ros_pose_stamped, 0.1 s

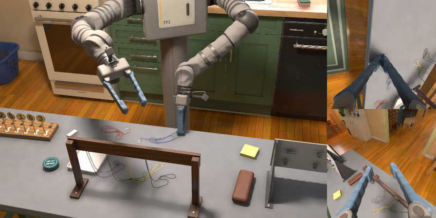R 872 -300 1221, 82 33 -47, 37 -93 0, 50. L 581 -95 835, 43 -21 -88, 79 -37 48, 0. Camera 1907 -356 1965, -79 12 -60, 18 98 -5
right_pose: {position: {x: 0.8722, y: -0.3000, z: 1.2209}, orientation: {x: -0.841, y: -0.162, z: -0.506, w: 0.095}}
right_gripper: {position: 0.0500}
left_pose: {position: {x: 0.5812, y: -0.0948, z: 0.8345}, orientation: {x: 0.818, y: 0.519, z: 0.131, w: 0.211}}
left_gripper: {position: 0.0000}

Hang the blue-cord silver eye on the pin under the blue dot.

right_pose: {position: {x: 0.8724, y: -0.2996, z: 1.2209}, orientation: {x: -0.842, y: -0.162, z: -0.506, w: 0.095}}
left_pose: {position: {x: 0.5667, y: -0.0881, z: 0.8336}, orientation: {x: 0.817, y: 0.523, z: 0.130, w: 0.204}}
